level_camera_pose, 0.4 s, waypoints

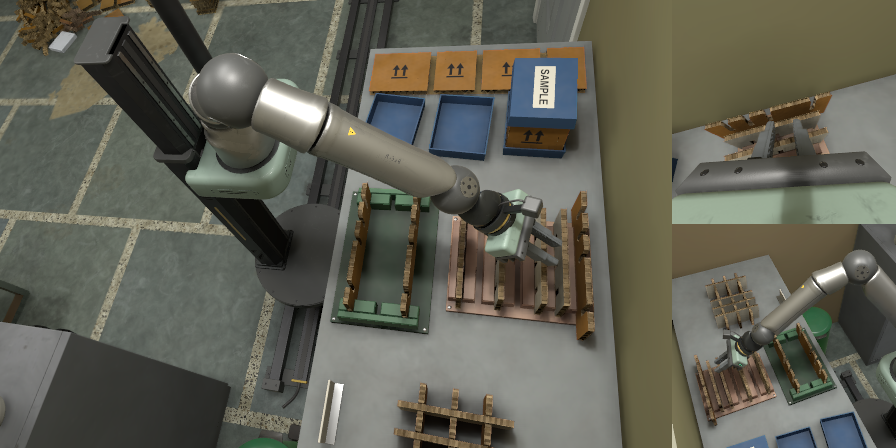R 209 801 316, 71 65 -26, -36 2 -93, 25. Camera 1797, -19 88 44, 98 21 0
R552700329571565474464502407025

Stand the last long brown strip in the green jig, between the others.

R558700325553565446427503432025
